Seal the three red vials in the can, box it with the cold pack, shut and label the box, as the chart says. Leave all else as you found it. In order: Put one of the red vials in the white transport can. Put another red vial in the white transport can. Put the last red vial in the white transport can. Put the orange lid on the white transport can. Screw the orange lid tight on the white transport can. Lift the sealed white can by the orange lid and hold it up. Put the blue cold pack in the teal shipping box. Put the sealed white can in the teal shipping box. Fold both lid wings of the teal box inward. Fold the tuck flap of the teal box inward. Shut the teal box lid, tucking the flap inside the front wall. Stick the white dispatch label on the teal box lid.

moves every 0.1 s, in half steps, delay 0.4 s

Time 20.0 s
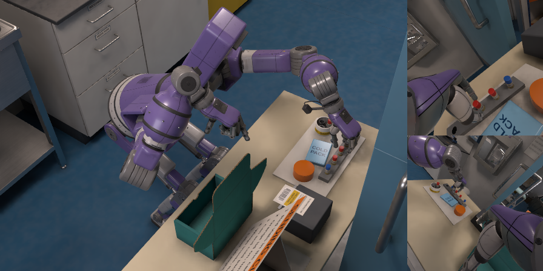C547 R498768501500600500596500472072t515488623i516606624m506544574r490540566e436775477 L587806518500600500425500566013t515473624i515434626m506457574r490460566e568787604

Lt500495500i500506500
Lt500496500i501506500
Lt500496500i501506500
Lt500498499i500504499
Lt501493498i501508497m500500499r500500499
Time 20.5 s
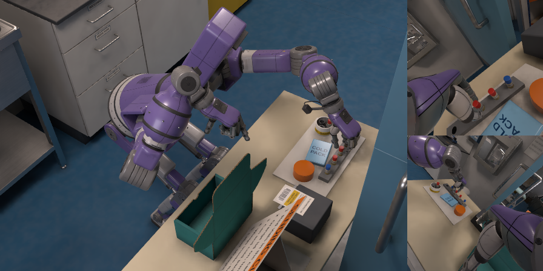C547 R498768501500600500596500472072t515488623i516606624m506544574r490540566e436775477 L588806518500600500425500566005t515469624i515440626m506456574r490460566e568787604

Lt501487496i502513495m500500497r500500497
Lt502485495i503514494
L500498500t502484495m500500497r500500497
L500492500i502514495m500500497r500500497
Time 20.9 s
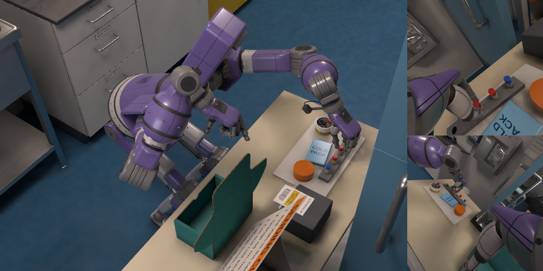C547 R498768501500600500596500472072t515488623i516606624m506544574r490540566e436775477 L588806518500600500425500566004t515468624i516442626m506456574r490460566e568787604

L500482500m500500497
L500470500m500500497r500500497
L498456501
L497440508m500500497r500499497
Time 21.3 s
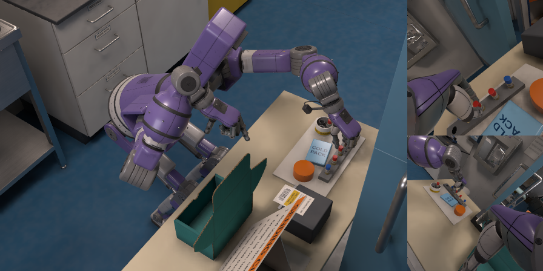C547 R498768501500600500596500472072t515488623i516606624m506544574r490540566e436775477 L588806518500600500425500566002t515467624i517443625m506456570r490460562e567787604

L494432519e488460503
L482450544e500470533
L472474571m500500497r500499498
L467490587
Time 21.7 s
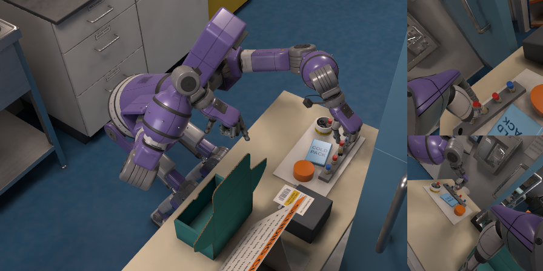C547 R498768501500600500596500472072t515488623i516606624m506544574r490540566e436775477 L587795519500600500425500566002t515467624i516443626m506456567r490459558e566782602

L467498587
L468510580
L473520569
L484528541
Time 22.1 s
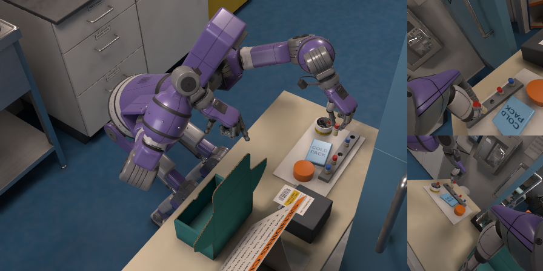C547 R498768501500600500596500472072t515488623i516606624m506544574r490540566e436775477 L581789534501600500425501566002t515467624i516443626m506456564r490458556e568779613

L496530515
L501520502
L500508500
hold
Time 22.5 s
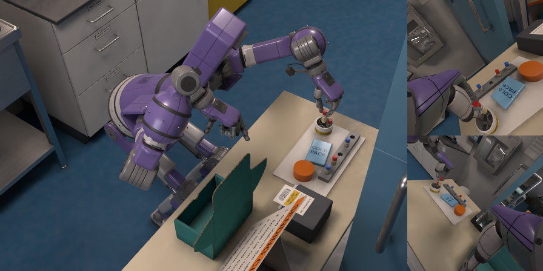C547 R498768501500600500596500472072t515488623i516606624m506544574r490540566e436775477 L577793546501600500425501566002t515467624i516443626m506456563r490458556e570783626

hold
L501508497e500500504
L503516496e500500504
L502522499
L502524499
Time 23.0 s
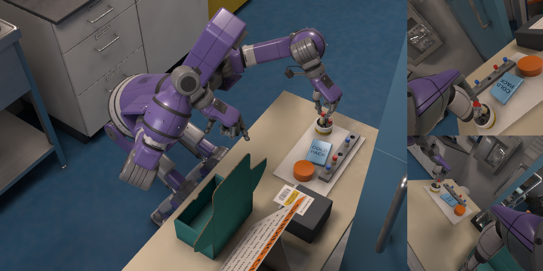C547 R498768501500600500596500472072t515488623i516606624m506544574r490540566e436775477 L577795546500600500425500566002t515467624i516443626m506456563r490458556e570785626

L500526500
L500526500
L500524500
L500522500t501489497i502511496m500499499r500499500
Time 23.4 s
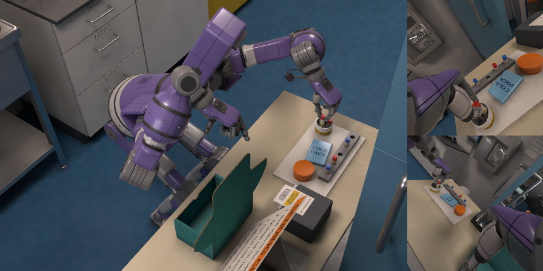C547 R498768501500600500596500472072t515488623i516606624m506544574r490540566e436775477 L577800545500600500425500566002t515467624i516443626m506456563r490458556e571786628

L500514500t501496499i501504499m500499500
L500504500t500501500i500499500m500501500r500501500
Lt500501500i500499500m500501501r500501500
Lt500502500i499498500
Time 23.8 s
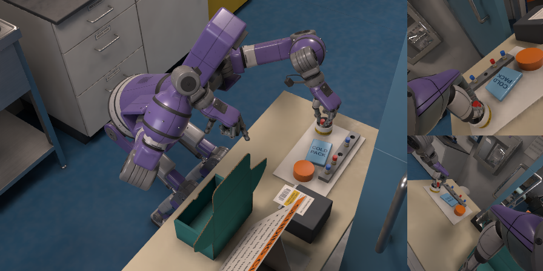C547 R498768501500600500596500472072t515488623i516606624m506544574r490540566e436775477 L577805545500600500425500566003t515467624i516443626m506455563r490457556e571789629

Lt500502500i499498500
Lt500506500i499493500m500500501r500500502
Lt500506500m500501505r500501505
Lt501507500m500500504r500502506
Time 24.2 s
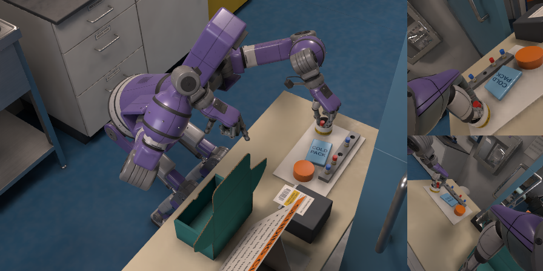C547 R498768501500600500596500472072t515488623i516606624m506544574r490540566e436775477 L577805545500600500425500566006t515469624i516440626m506456564r490458556e571789629

Lt501506500m500502505r500502506
L501498497i500497500m500500506r500501505
L500478491500498500500t500505501r500500504
L501458479500494500500t500502501i500496500
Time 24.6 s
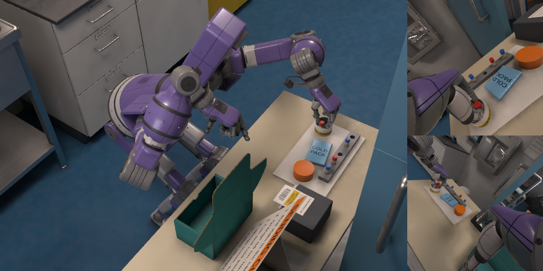C547 R498768501500600500596500472072t515488623i516606624m506544574r490540566e436775477 L577805545500600500425500566011t515473624i515436626m506457567r490459560e571789629

L504462449500476500500t500497501i500499500m500499502
L507482419500456500500t500496500
L509498400500446500500
L509502395499440498500e454466373
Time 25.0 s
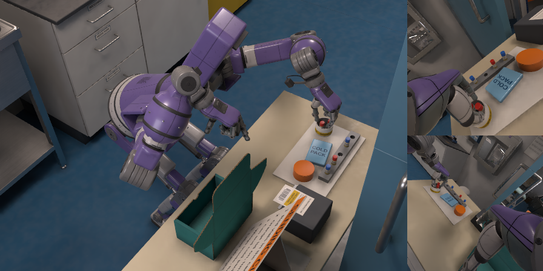C547 R498768501500600500596500472072t515488623i516606624m506544574r490540566e436775477 L577801543500600500424500565018t515478624i515433626m506457573r490460566e571787625

L509504400499442498500
L509504413499450498500
L507504437499462498500
L504502458500474496500
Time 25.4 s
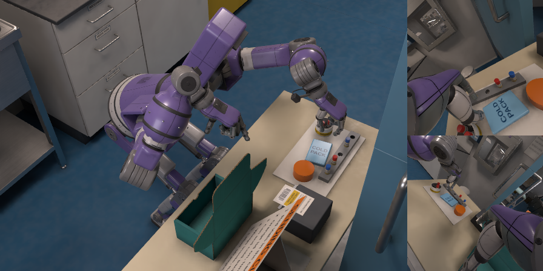C547 R498768501500600500596500472072t515488623i516606624m506544574r490540566e436775477 L579799521499600500404499527015t515474625i515432626m506457574r490460566e564780601

L501500479
L501502493499496498500
hold
hold
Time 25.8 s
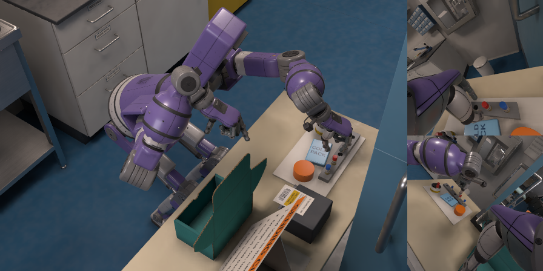C547 R498768501500600500596500472072t515488623i516606624m506544574r490540566e436775477 L580799509500600501400500503015t515474624i515432626m506457574r490460566e552777582

L500516500i500501500
L500530500t500495499i500506499r500500499
L501534502t500499500i500502500r500500501
L501528502r500500501
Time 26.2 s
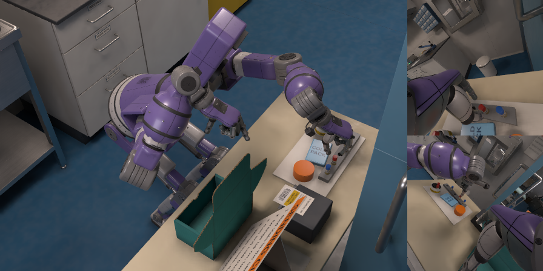C547 R498768501500600500596500472072t515488623i516606624m506544574r490540566e436775477 L581800509500600500400500502015t515474624i515432626m506457574r490460566e551777580

L500516500r500500501
L500506500
hold
Lt500497500i500503500
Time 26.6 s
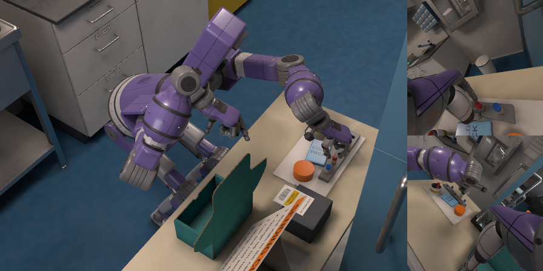C547 R498768501500600500596500472072t515488623i516606624m506544574r490540566e436775477 L581806509500600500400500502011t515472624i515435626m506457574r490460566e554781582

Lt500494500i500506500
hold
Lt500495500i501506500
Lt500495500i501506500
Lt500499499i500503499
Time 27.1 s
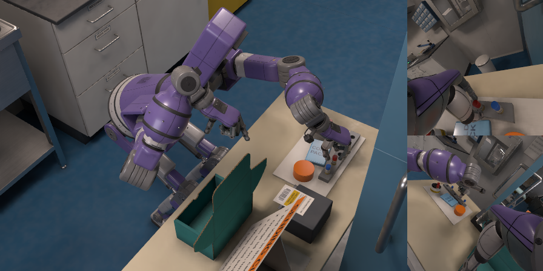C547 R498768501500600500596500472072t515488623i516606624m506544574r490540566e436775477 L581806509500600500400500502011t515472624i516435626m506456574r490460567e554781582

Lt500494498i500507497m500500499r500500498
Lt501488496i502512495m500500497r500500497
Lt501485495i502514495
L500492500m500500497r500500497
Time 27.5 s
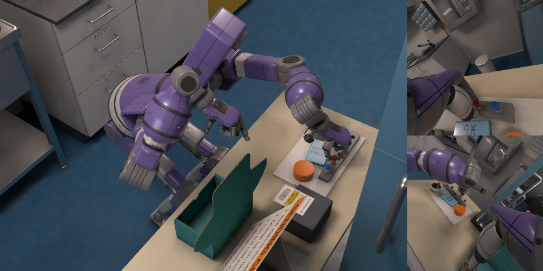C547 R498768501500600500596500472072t515488623i516606624m506544574r490540566e436775477 L581806509500600500400500502004t515467625i516440627m506456574r490460567e554781582

L500482500m500500497r500500497
L500466500m500500497
L499452503m500500497r500500497
L498438510e481460502
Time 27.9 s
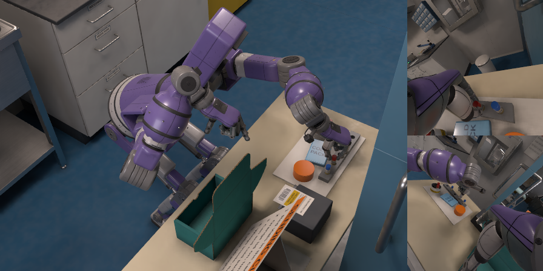C547 R498768501500600500596500472072t515488623i516606624m506544574r490540566e436775477 L581806509500600500400500502002t515466624i516442625m506456572r490460564e554781582

L499434525m500500497r500499497
L498450555
L495478580
L496492597m500500497r500499498e553500592
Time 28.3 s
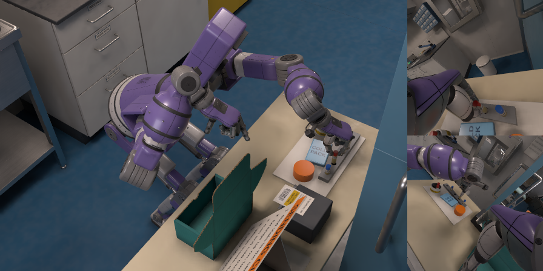C547 R498768501500600500596500472072t515488623i516606624m506544574r490540566e436775477 L581798509500600500400500502002t515466624i516441625m507456568r490460560e551775581

L494498598e543492597
L492500602e534486602
L492502599m500499499r500499499e524488600
L494510589e518496591
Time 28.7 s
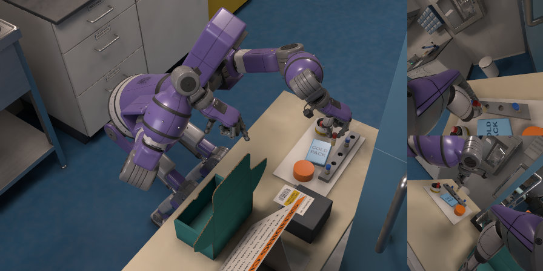C547 R498768501500600500596500472072t515488623i516606624m506544574r490540566e436775477 L580789522501600500400501502002t515466624i516441625m507456566r490459558e558772594

L495518578e514504580
L498526546
L499530516
L500522500
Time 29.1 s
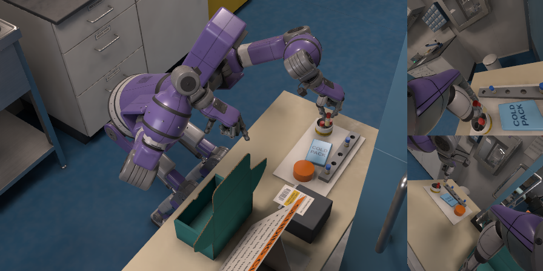C547 R498768501500600500596500472072t515488623i516606624m506544574r490540566e436775477 L578790546501600499400501502002t515466624i516441625m507455563r490457556e564770616

hold
hold
hold
L500508500
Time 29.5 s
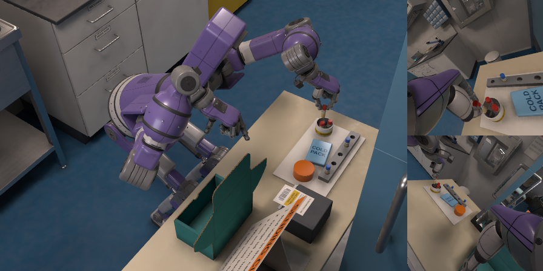C547 R498768501500600500596500472072t515488623i516606624m506544574r490540566e436775477 L578795552500600500400500502002t515466624i516441625m507455563r490457556e566773622

L501516502
L503522501
L502526499
L500528500
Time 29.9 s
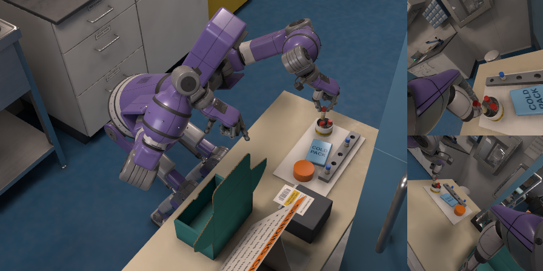C547 R498768501500600500596500472072t515488623i516606624m506544574r490540566e436775477 L578796552500600500400500502002t515466624i516441625m507455563r490457556e566773622

L500528500
L500524500
L500522500t501490497i502511496
L500512500t500497499i500504499
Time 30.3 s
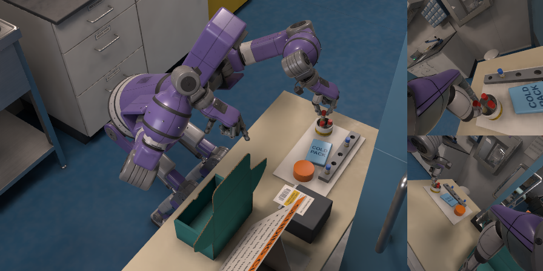C547 R498768501500600500596500472072t515488623i516606624m506544574r490540566e436775477 L578801552500600500400500502002t515466624i516441625m507455563r490457556e567776623

Lt500501500i500499500
Lt500501500i500499500
Lt500502500i500498500
Lt500503500i500498500
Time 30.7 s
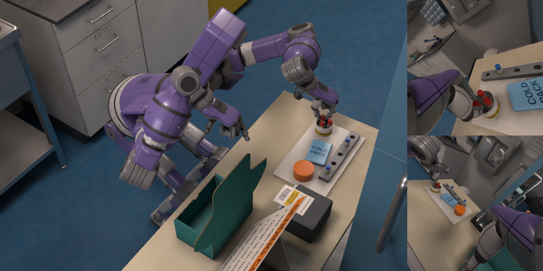C547 R498768501500600500596500472072t515488623i516606624m506544574r490540566e436775477 L578805552500600500400500502003t515466624i516441626m507455563r490457556e568778623

Lt500506500i499495499m500500502r500501502
Lt500507500m500499504r500501505
Lt500507501m500501506r500503506
Lt500506501i500499500m500503506r500502506
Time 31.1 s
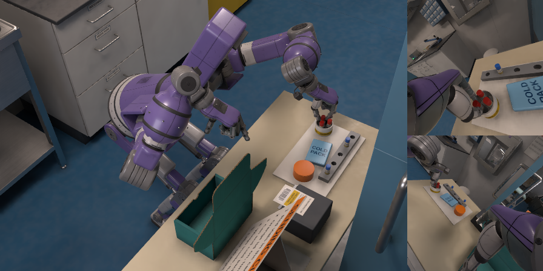C547 R498768501500600500596500472072t515488623i516606624m506544574r490540566e436775477 L578805552500600500400500502006t515467624i516438626m507455563r490457556e568778623

L500498500t500502501m499502508r500501506
L500478500t501495499i501504499m499500505r500500504
L498458496500504500500t501492499i501506499m500499502r500499501e489474496
L488458475500518500500t500501500i500498500
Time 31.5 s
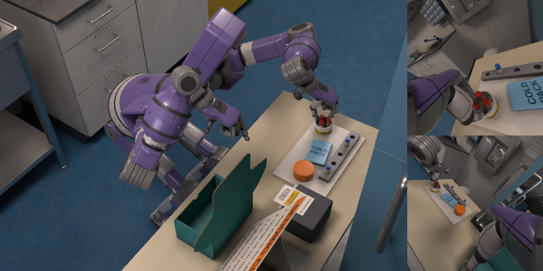C547 R498768501500600500596500472072t515488623i516606624m506544574r490540566e436775477 L578805552500600500400500502013t515473624i515434625m507456569r490460562e568778623

L479470452500534500500t499519502i499480502m500500501r500499500
L473486435500548500500t499530501i499469501r500500501
L468496424500556500500t500526500i500474500
L464500422498558501500i500486499
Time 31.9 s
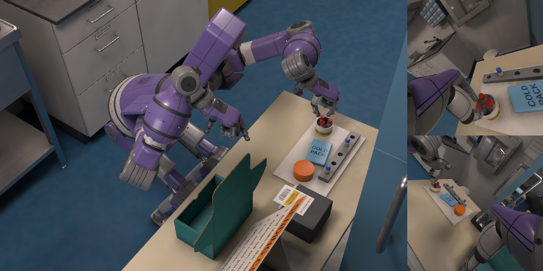C547 R498768501500600500596500472072t515488623i516606624m506544574r490540566e436775477 L577799550500600500400500508007t516469624i516438624m507456573r490459565e567774622

L466500421497558499500e497506466
L466500421497558499500e495506462
L463502420498558501500e494510456
L463508420498550501500e493514452
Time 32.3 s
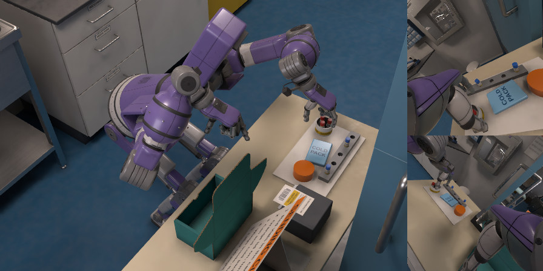C547 R498768501500600500596500472072t515488623i516606624m506544574r490540566e436775477 L571797535500600501410499544052t515499625i515407625m506457574r490459566e566775614

L465514419498540501500e487512446
L468520424500524500500
L473522435500510500500
L479518452
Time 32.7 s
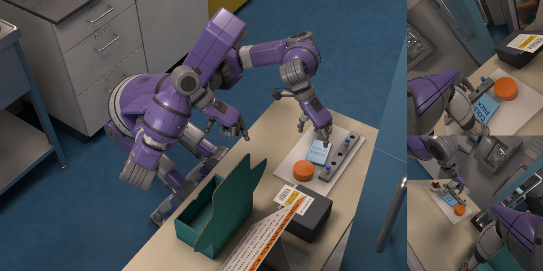C547 R498768501500600500596500472072t515488623i516606624m506544574r490540566e436775477 L563797518500600500435500576054t515501624i515406625m506457574r490459566e564776605

L485514469
L493508486497500499500
hold
hold
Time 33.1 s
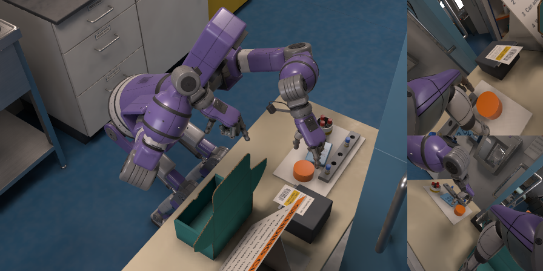C547 R498768501500600500596500472072t515488623i516606624m506544574r490540566e436775477 L557801504500600501444499583054t515501624i515406625m506457574r490459566e560778593

hold
L500514500t500498500i500502500
L502528499t500494501i500506501m500500499
L502534499t500498500i500502500m500499500
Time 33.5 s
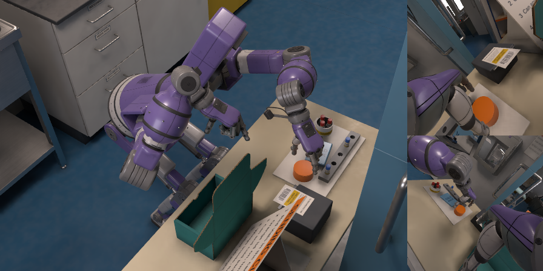C547 R498768501500600500596500472072t515488623i516606624m506544574r490540566e436775477 L556802502500600500444500583054t515501624i515406625m506457574r490459566e560779592

L502530499t500494500i500506500m500500499
L500526500t500502499i500498499m500500501
L500520500t500495500i500505500m500500499
L500512500t500499500i500501500m500500501
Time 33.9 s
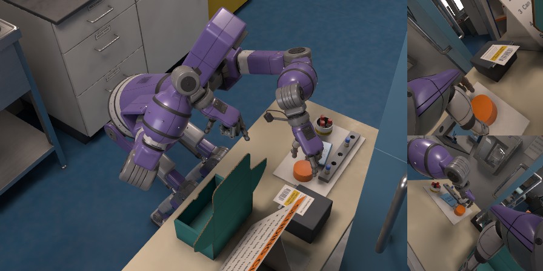C547 R498768501500600500596500472072t515488623i516606624m506544574r490540566e436775477 L557807502500600500444500583049t515497625i515410626m506456574r490459566e561781592

Lt500495500i500505500
Lt500496500i500504500
Li500504500
Lt500496500i500505500
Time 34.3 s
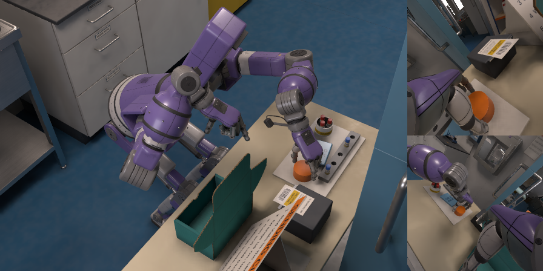C547 R498768501500600500596500472072t515488623i516606624m506544574r490540566e436775477 L557811502500600500444500583044t515494625i515413626m506456574r490459566e562784593

Lt500495500i500506500m500500499
Lt501482498i502518498m500500497r500500498
Lt502470495i503529494r500500497
Lt502467494i503532493m500500497
L500498500t502465493i503534492m500500497r500500497
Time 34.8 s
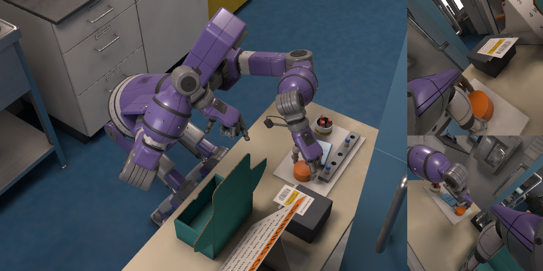C547 R498768501500600500596500472072t515488623i516606624m506544574r490540566e436775477 L557811502500600500444500583040t515491625i515417625m506456575r490459566e562784593

L500492500m500500497r500500497
L500480500m500500497
L500464500t503465492m500500497r500500497
L501448502e488468497
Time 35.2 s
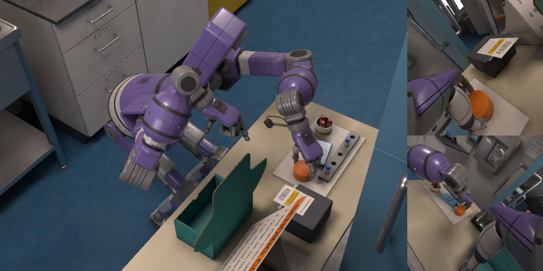C547 R498768501500600500596500472072t515488623i516606624m506544574r490540566e436775477 L557811502500600500444500583037t515489624i515418625m506456571r490459563e562784593

L504434509500496500500m500500497r500499497e485458501
L510428520500490500500e488468503
L521446543500480500500m500500497r500499498e503488514
L532464567500470500500
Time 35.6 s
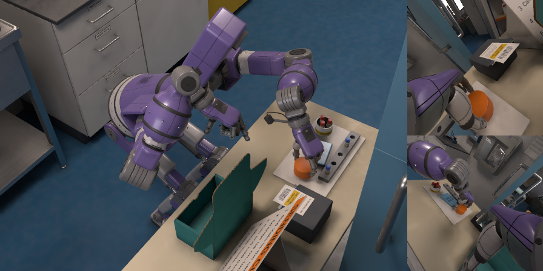C547 R498768501500600500596500472072t515488623i516606624m506544574r490540566e436775477 L557802502500600500444500583037t515489624i515418625m506456567r490459559e561780592

L541486580500462500500
L541496585500456500500m500499499r500499499
L541502585503448501500
L540504583503438501500e506482544
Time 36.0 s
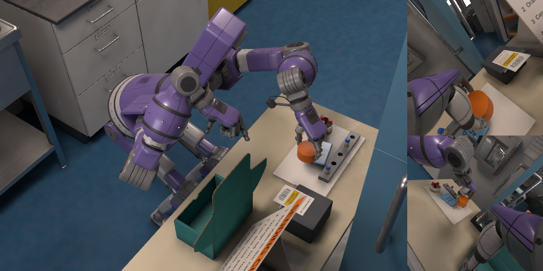C547 R498768501500600500596500472072t515488623i516606624m506544574r490540566e436775477 L561793511500600500434500575037t515489624i515418625m506456564r490458557e561776596

L538508579502428499500e500478538
L538510579502420499500e499484525
L535510572502422499500e494478519
L531508563502432499500e485462520
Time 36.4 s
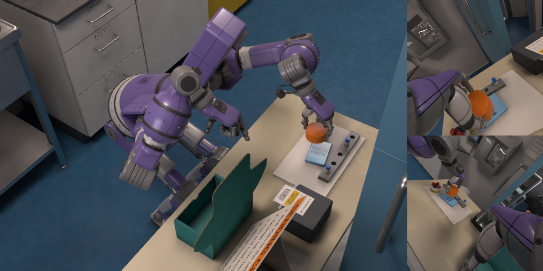C547 R498768501500600500596500472072t515488623i516606624m506544574r490540566e436775477 L570792528500600500411500545037t515489624i515418625m506455563r490457556e564774607

L524506549502446499500e483460519
L516504532500464500500e486470513
L510502515501482502500e492484506
hold
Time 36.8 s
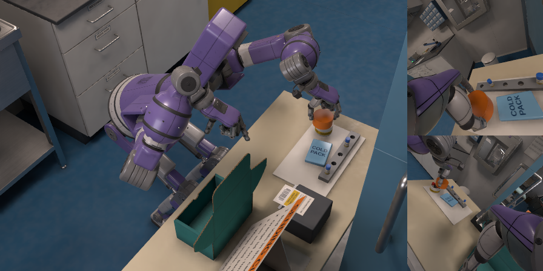C547 R498768501500600500596500472072t515488623i516606624m506544574r490540566e436775477 L578794545500600500401500486037t515489624i515418625m506455563r490457556e563769613

L500500500
hold
hold
hold
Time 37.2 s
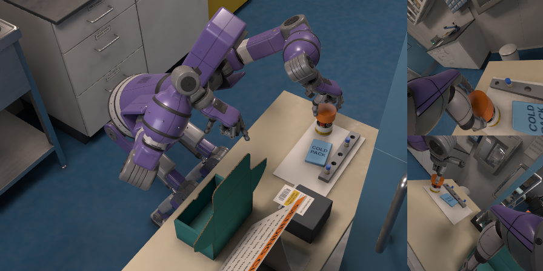C547 R498768501500600500596500472072t515488623i516606624m506544574r490540566e436775477 L579795548500600500403500474037t515489624i515418625m506455563r490457556e561765615

L500512500
L500522500
L502526499
L502524499
L500520500
